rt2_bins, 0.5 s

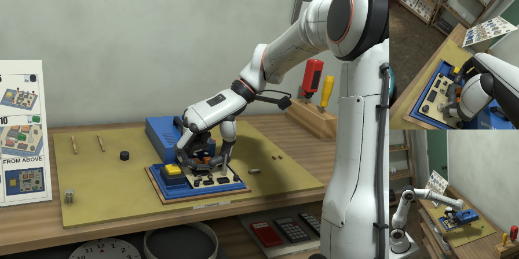R 526 -76 863, 2 7 -100, 21 97 7, 16, tips 24 40 155, 25 91 157, 9 64 90, -15 61 80, -32 59 73. Base. Camera -108 389 1310, 75 -52 -41, -53 -84 9

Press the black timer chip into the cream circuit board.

0 128 129 126 126 131 127 253 128 128 128 128 128 128 128 128 128 128 128 128 128 128 128 128 128 128
